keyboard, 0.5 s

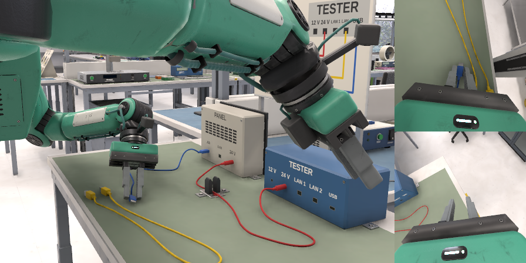R 204 162 518, 60 79 8, 13 1 -99, 28. L -150 350 956, 4 78 -62, -96 -15 -25, 18. Base. Camera 368, 0 21 98, 100 0 0

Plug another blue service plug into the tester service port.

L> a3 f1 i2 l6
